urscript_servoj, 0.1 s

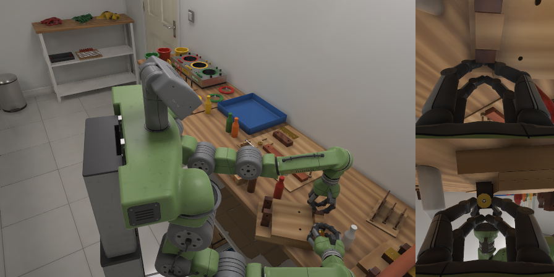R joints 24 -17 75 47 105 -111 -127, 577 -163 82, 45 82 -34, -87 49 2, 22, tips 18 -20 146, 18 19 146, -18 7 145, -18 -7 144. L joints -25 55 27 28 55 -142 52, 633 -57 69, -1 0 -100, -89 46 1, 6, tips 18 11 144, 18 -11 145, -18 -4 146, -18 5 145. Torso joints 606. Base. Camera -41 -665 961, 25 76 -59, 96 -29 4
servoj([0.4214, -0.2958, 1.3148, 0.8240, 1.8385, -1.9350, -2.2101]) # right
rq_move(210) # right
set_thumb([0.018, -0.020, 0.146]) # right
set_index([0.018, 0.019, 0.146]) # right
set_middle([-0.018, 0.007, 0.145]) # right
set_ring([-0.018, -0.007, 0.144]) # right
servoj([-0.4314, 0.9604, 0.4630, 0.4802, 0.9638, -2.4706, 0.9159]) # left
rq_move(243) # left
set_thumb([0.018, 0.011, 0.144]) # left
set_index([0.018, -0.011, 0.145]) # left
set_middle([-0.018, -0.004, 0.146]) # left
set_ring([-0.018, 0.005, 0.145]) # left
set_torso([0.606])
set_base([0.000, 0.000, 0.0000])

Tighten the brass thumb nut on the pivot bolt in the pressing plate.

servoj([0.4202, -0.3400, 1.3215, 0.8675, 1.8089, -1.8920, -2.3176]) # right
rq_move(247) # right
set_thumb([0.019, 0.004, 0.135]) # right
set_index([0.018, -0.015, 0.128]) # right
set_middle([-0.018, -0.022, 0.126]) # right
set_ring([-0.018, 0.022, 0.126]) # right
servoj([-0.4310, 0.9609, 0.4578, 0.4831, 0.9596, -2.4663, 0.9122]) # left
rq_move(255) # left
set_thumb([0.018, -0.027, 0.116]) # left
set_index([0.018, 0.041, 0.093]) # left
set_middle([-0.018, 0.048, 0.088]) # left
set_ring([-0.018, -0.047, 0.090]) # left
set_torso([0.607])
set_base([0.000, 0.000, -0.0002])
